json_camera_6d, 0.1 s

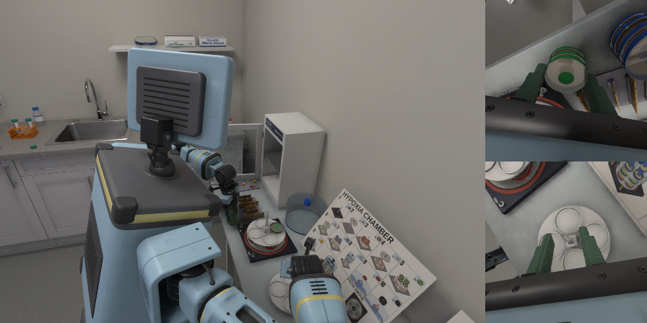R 174 369 865, 5 43 90, 99 11 -11, 38. L -47 243 1213, 12 90 42, 40 -43 81, 58. Base. Camera 850, 2 -87 -49
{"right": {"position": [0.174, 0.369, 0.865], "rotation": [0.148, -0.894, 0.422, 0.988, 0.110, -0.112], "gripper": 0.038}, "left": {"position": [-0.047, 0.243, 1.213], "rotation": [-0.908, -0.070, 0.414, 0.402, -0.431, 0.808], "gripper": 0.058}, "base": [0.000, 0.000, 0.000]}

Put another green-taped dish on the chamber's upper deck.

{"right": {"position": [0.174, 0.369, 0.865], "rotation": [0.148, -0.894, 0.422, 0.988, 0.110, -0.112], "gripper": 0.038}, "left": {"position": [-0.045, 0.238, 1.207], "rotation": [-0.908, -0.070, 0.414, 0.401, -0.431, 0.808], "gripper": 0.053}, "base": [0.000, 0.000, 0.000]}
